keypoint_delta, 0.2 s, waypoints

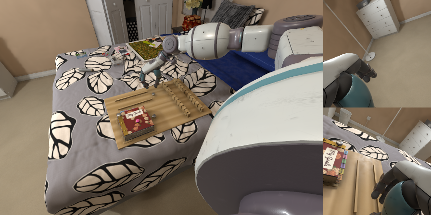R -60 502 690, 0 100 1, -100 0 -1, 29, tips 21 33 153, 34 82 154, 9 83 154. L -712 224 -61, 0 100 0, 87 0 -50, 119, tips 22 14 152, 30 -130 154, 6 -130 154. Base. Head -60 45. Camera 1298, 0 71 71, 100 0 0

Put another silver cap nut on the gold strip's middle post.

R512542518498500510502500486t500500500i500500500m500500500 L500500500 B500500500 E501500
